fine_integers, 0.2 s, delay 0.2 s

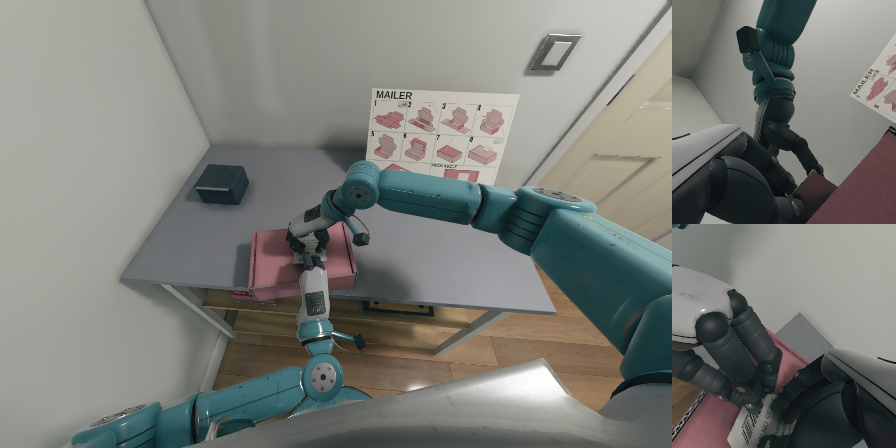R 454 -15 90, 1 2 -100, 22 97 2, 23, tips 15 28 124, 21 66 125, 4 66 125. L 413 -12 99, 89 6 -46, -46 7 -88, 0, tips 15 -40 124, 21 -51 125, 5 -51 126. Base. Camera 134 -15 580, 61 -12 -78, -19 -98 0
45445,-1482,9046,3514,31128,317,2317,1497,2765,12442,2128,6583,12548,385,6581,12510,41325,-1191,9890,-15040,15533,-8471,0,1493,-4026,12430,2083,-5114,12480,472,-5096,12565,0,0,0

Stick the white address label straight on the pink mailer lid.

45493,-1458,8603,3505,31123,314,2307,1481,2757,12446,2129,6604,12553,385,6546,12529,41292,-1207,9956,-15041,15525,-8489,0,1670,-5238,11935,2087,-4496,12269,413,-4553,12292,-9,0,0
